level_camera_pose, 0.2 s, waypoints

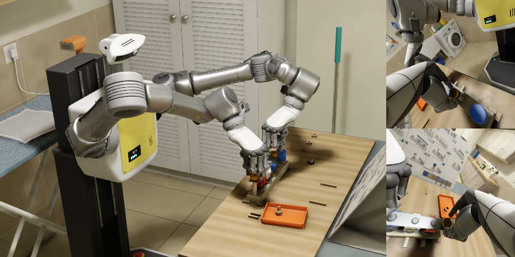R 135 844 1489, 2 100 -2, 63 -3 -78, 17, tips 15 27 134, 16 74 136, 7 46 80, -11 43 71. L 208 843 1630, -2 100 -3, 82 3 57, 16, tips 15 -28 134, 17 -73 136, 7 -48 79, -11 -43 71. Base. Camera 954, -2 42 91, 100 6 0
R534711622502600498563497422017t500500500i500500500m500500500r500500500 L552711658498600497582503557016t500500500i500500500m500500500r500500500 B500500500

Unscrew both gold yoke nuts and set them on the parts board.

R534711623501600496531496405017t500501500 L552711657497600499597504523016t499500500i500501500m500501500r500500499
